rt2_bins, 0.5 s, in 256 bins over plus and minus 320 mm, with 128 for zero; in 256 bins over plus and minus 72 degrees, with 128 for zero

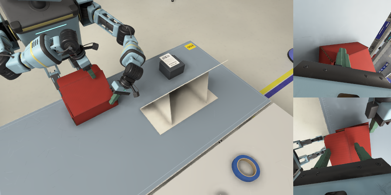R 508 57 200, -4 21 -98, 100 -1 -4, 75. L 650 87 72, -5 -67 -74, 2 -74 67, 0. Base. Camera 1236 -95 879, -50 34 -80, 56 83 0

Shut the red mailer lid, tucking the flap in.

0 126 128 111 128 107 128 88 128 128 128 128 128 128 255 128 128 128
